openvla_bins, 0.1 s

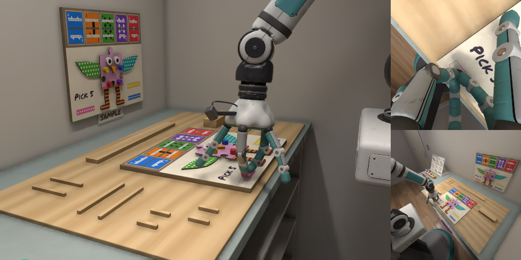R 109 81 778, -7 99 15, 42 -11 90, 0, tips 0 -7 144, 95 -31 143, 6 5 144, -7 6 144, -91 -30 144. Base. Camera 336, 0 -96 -27

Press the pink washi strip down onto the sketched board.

130 126 132 134 129 125 14 128 128 128 127 128 129 128 128 128 128 128 128 130 129 130 128 128 128
